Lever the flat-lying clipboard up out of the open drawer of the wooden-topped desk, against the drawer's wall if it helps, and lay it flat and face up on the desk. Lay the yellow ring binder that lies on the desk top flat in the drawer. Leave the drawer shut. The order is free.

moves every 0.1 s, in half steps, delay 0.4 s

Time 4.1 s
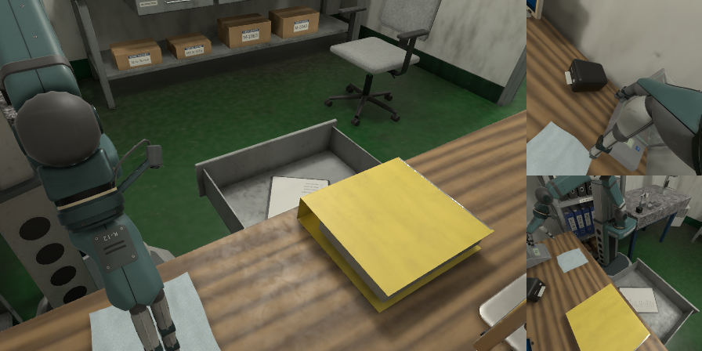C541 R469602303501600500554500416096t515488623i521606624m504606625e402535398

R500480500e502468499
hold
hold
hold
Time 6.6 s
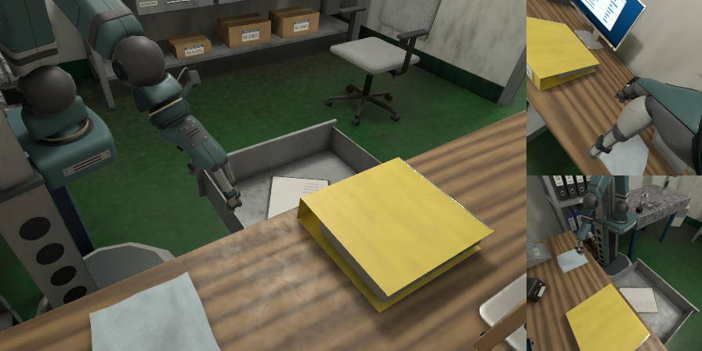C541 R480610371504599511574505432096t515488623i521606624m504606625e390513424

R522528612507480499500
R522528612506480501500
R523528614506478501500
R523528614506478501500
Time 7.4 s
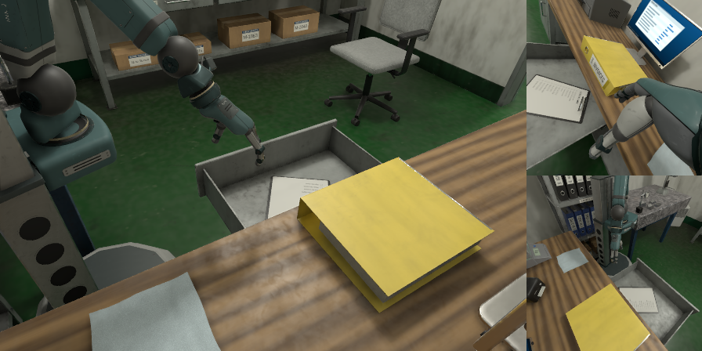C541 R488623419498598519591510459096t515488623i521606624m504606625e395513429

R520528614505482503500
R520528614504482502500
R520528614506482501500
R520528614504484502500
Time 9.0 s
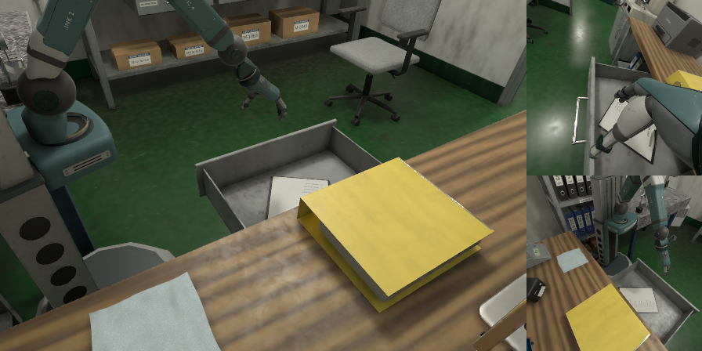C541 R500642490483595526598518498096t515488623i521606624m504606625e423526449

Rt559569479i504529482m500529491
Rt537588459i505531476m500537482
Rt498579455i503519482m500529481
Rt481550470i502509490
Rt482523486m500507493
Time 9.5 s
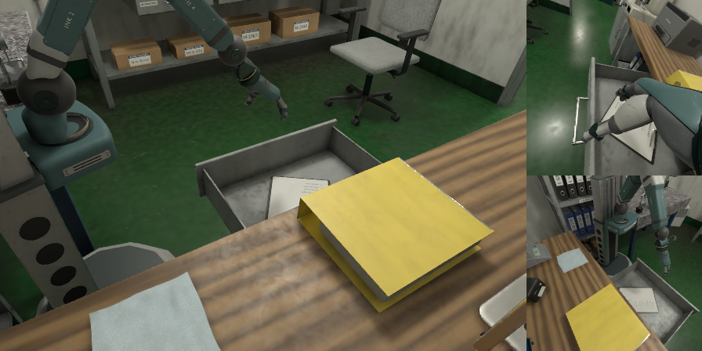C541 R500642490484595526598518498093t549509624i522618619m504617624e423526449

Rt489509495i501503496
R500502500t493504499
R500512500
R497526500t498501500i500503496
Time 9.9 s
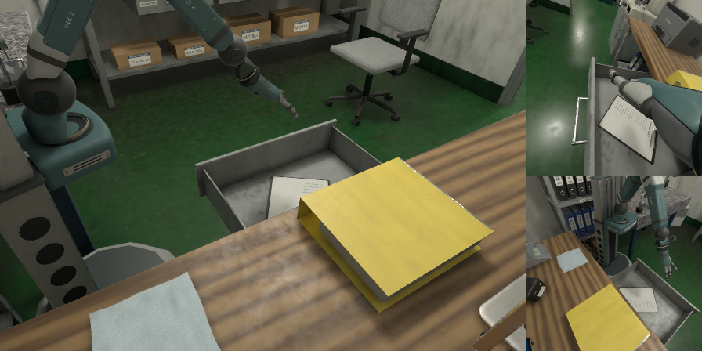C541 R500642490484595526598518498031t562600576i526640601m504652604e423526449

R497550500t501499500
R496572498t501500500
R496586498t500500499
R496592498t499501500
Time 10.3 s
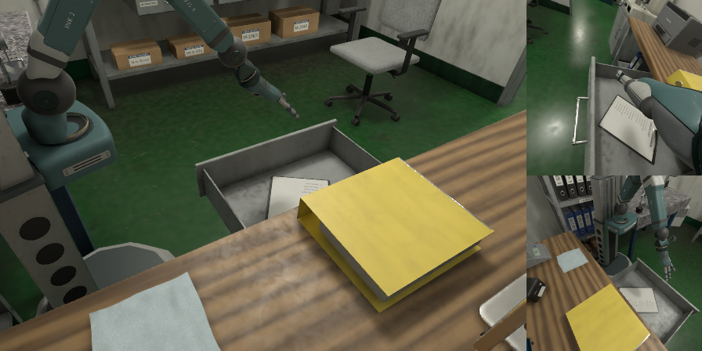C541 R500645490483595526598518498028t556604575i527640601m504653602e424527450

R494592499
R494588502500498500500
R491576507
R490566513500496500500
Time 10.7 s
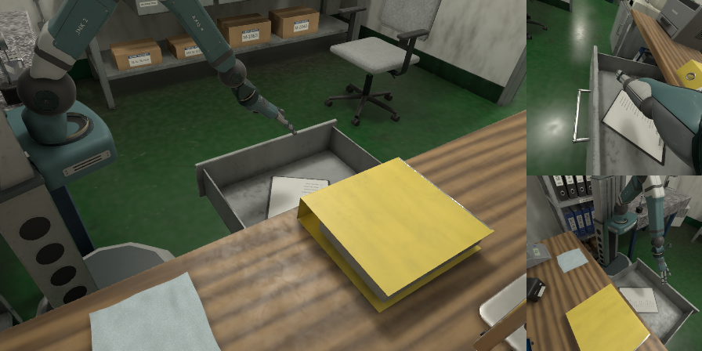C541 R499660490483595526598518498028t556604574i526640601m504653602e431532453

R484552522500494500500
R482536532502492499500
R480518536502490499500
R477506538500490500500
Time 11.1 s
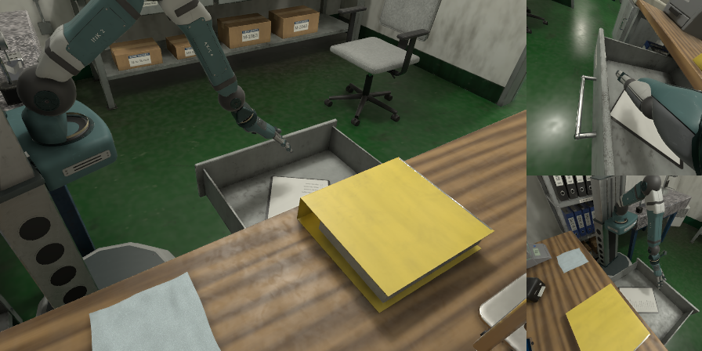C541 R498678491483595525598518499028t555604575i526640601m504653602e441544458

R475500540500490500500
R473500544500488500500i504502498
R476500541499488498500i504502497
R478500540499488498500i505501497
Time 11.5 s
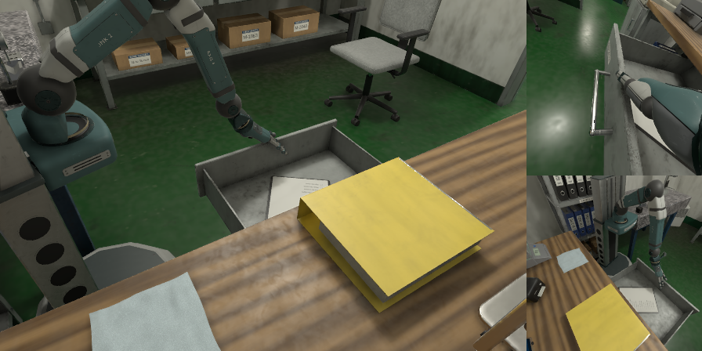C541 R494684497482595525598518505028t555604575i523642599m504653602e443550463

R481498538497488500500i506501498
R485500532497488500500i507501498
R490500523i508501497
Ri509501496
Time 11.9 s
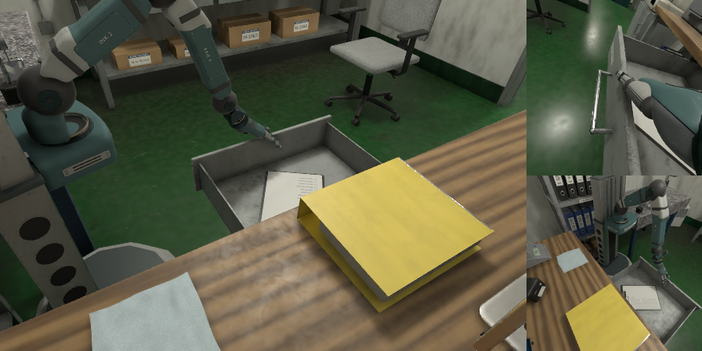C541 R489685505481595525598517510029t555604575i521644597m504653602e441550467

R505500496497498500500
R514500482497502500500i509499499
R516498472497504500500i504500499
R515498473498504501500i498498503
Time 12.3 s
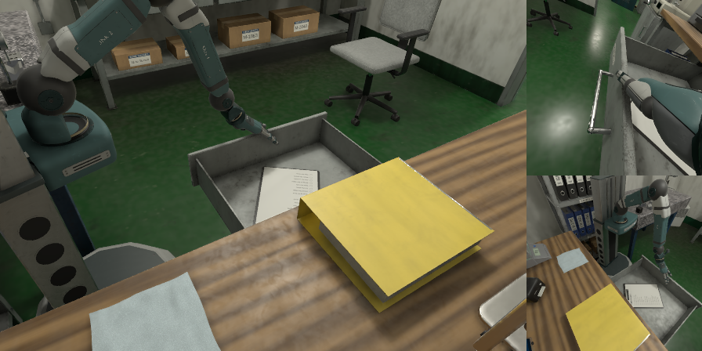C541 R487684509480595524598517514029t555604575i521643598m504653602e440550470

R508500484i496498503
R505500493i496499503
Ri498500501
Ri499502499
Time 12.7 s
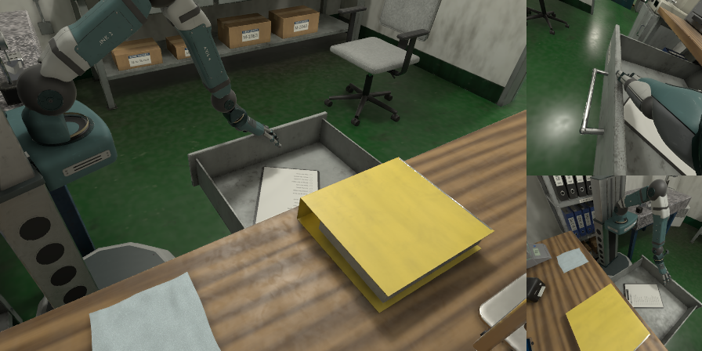C541 R489684505480595524598518512029t555604575i531643595m504653602e441550468

R499498498
R495488497500500500500i500501499
R491472492
R485450484498500501500
R477430477
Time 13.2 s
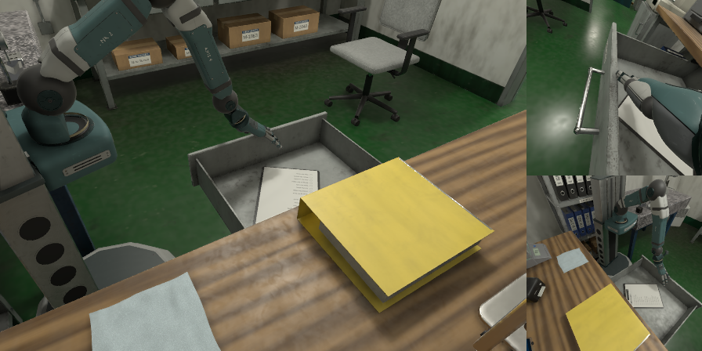C541 R490684504480595523598518511029t555604575i527643598m504653602e441550467

R467422467497500502500
R460428458495498504500
R448454447494498505500
R436484438492500506500
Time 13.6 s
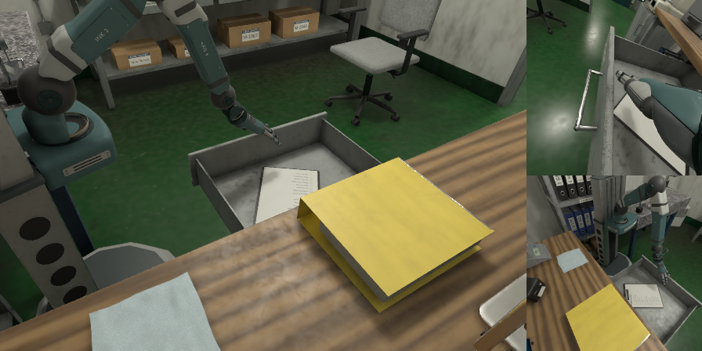C541 R488679502480595523598518511029t555604575i527644597m504653602e438544464

R437512435492500506500
R446534443494500505500
R466560466
R486582485
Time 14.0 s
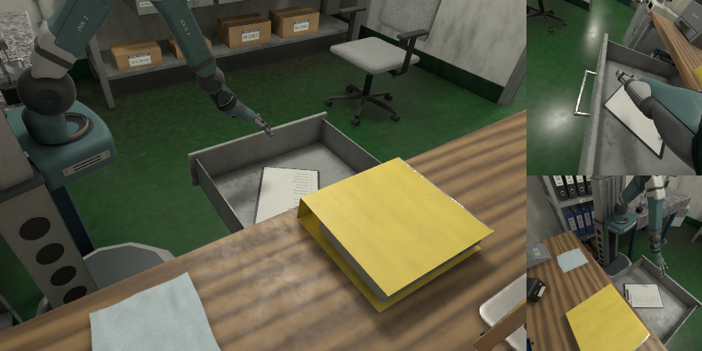C541 R479664493478596520597520510029t555604575i527644597m504653602e427531457

R498592497
R502590499
R499586498
R499578498500502500500
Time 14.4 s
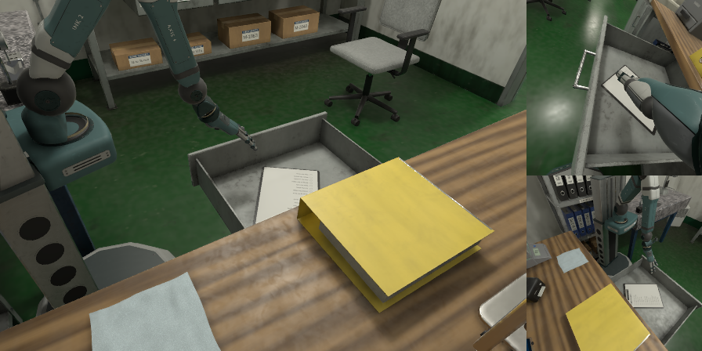C541 R468671481476596516597523509029t555604575i527644597m504653602e428531455

R502562499
R502546499500500500500
R510530500500500500500
R521518501500502500500
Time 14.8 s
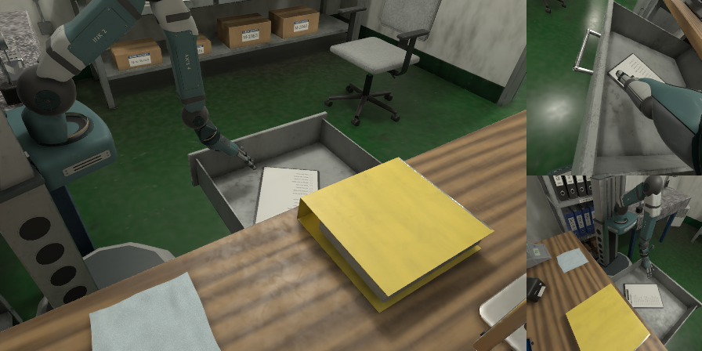C541 R467691481475595516597524509029t555604575i527644597m504653602e442547461

R539508508
R555502515500502500500
R564500524
R567500527m501501499
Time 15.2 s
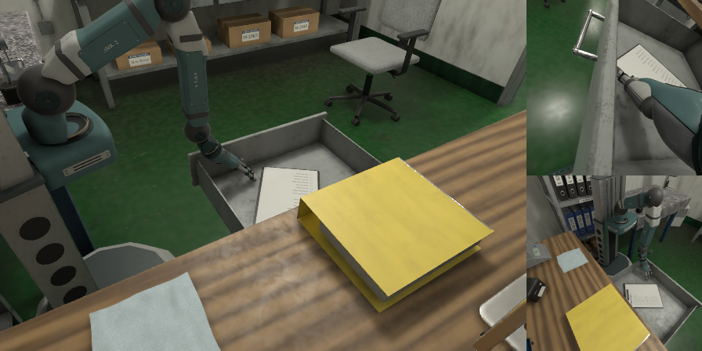C541 R468701481475595516597524509029t555604575i527644597m504653602e448557463

R568498528
R566500529
R565500531m500501499
R561498533
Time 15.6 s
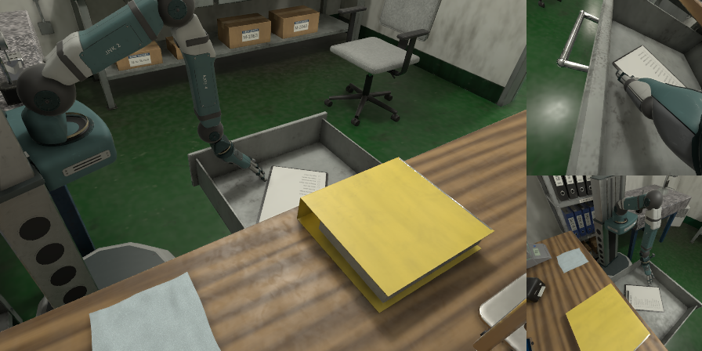C541 R481702485475595516597524507029t555604575i527644597m504653603e450560463

R553500529m500501498
R548500526m500499500
R544500524
R537498522
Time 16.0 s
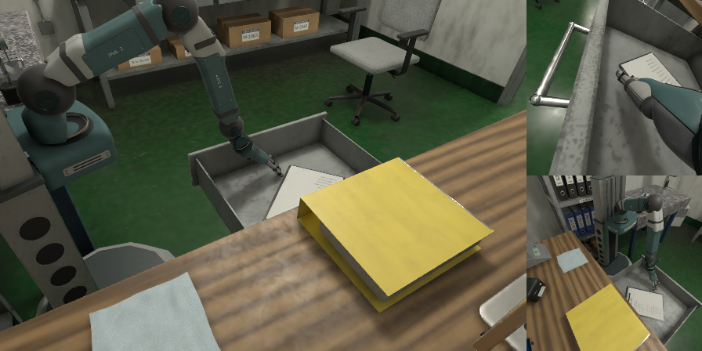C541 R493702491475595516597525507029t555604575i527644597m505654602e451563464

R518486514
R501470502
R493452495
R491440495
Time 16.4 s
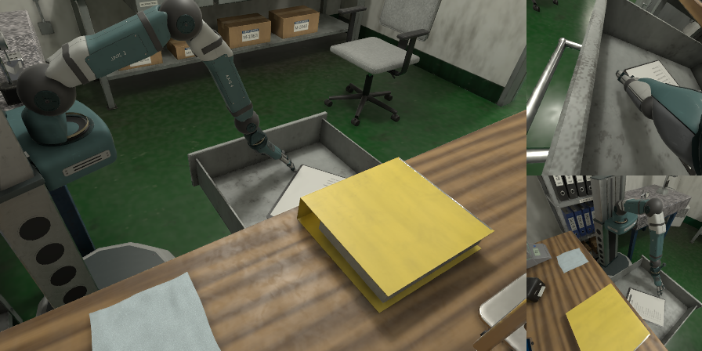C541 R504702496475595516597525507029t555604575i527644597m505654601e452568465

R493446498
R497462500
R500482500
hold
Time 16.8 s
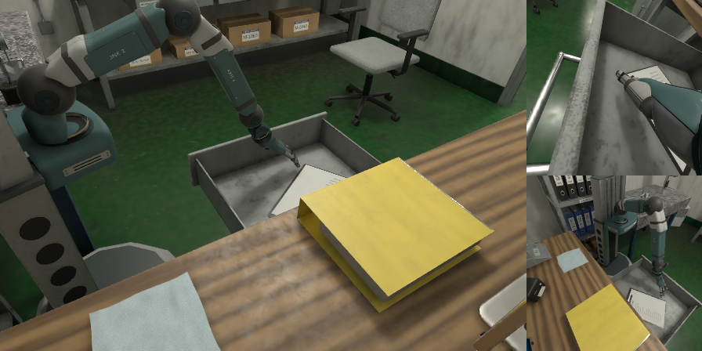C541 R506696498475595517597524507029t555604575i527644597m505653601e451564464

hold
hold
R506498488500502500500
R515494473500506500500
